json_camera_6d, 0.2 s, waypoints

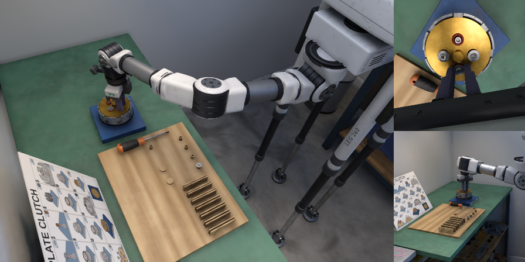R -277 -96 1114, -7 62 78, 17 -77 62, 19. Base. Camera 933, 7 -62 -78
{"arm": {"position": [-0.277, -0.096, 1.114], "rotation": [-0.983, -0.174, 0.056, 0.171, -0.766, 0.620], "gripper": 0.019}, "base": [0.000, 0.000, 0.000]}

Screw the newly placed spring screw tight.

{"arm": {"position": [-0.279, -0.094, 1.112], "rotation": [-0.777, -0.522, 0.351, 0.626, -0.584, 0.516], "gripper": 0.000}, "base": [0.000, 0.000, 0.000]}
